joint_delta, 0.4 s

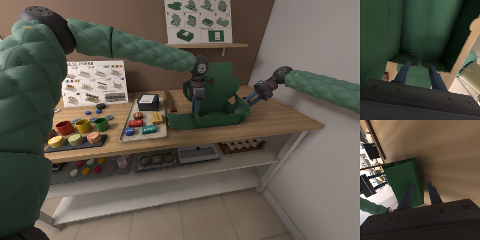R joints 95 49 -90 83 -44 83 -168, 844 -244 924, -24 66 -71, 25 -66 -70, 36. L joints 122 30 -116 106 114 -75 -4, 727 49 922, 0 0 -100, -94 -34 0, 48. Torso joints 461. Base. Camera 148 15 1238, 81 17 -57, 20 -98 0

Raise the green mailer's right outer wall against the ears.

R509486484546488456543503 L498500498501497503502501 T498 B500500500
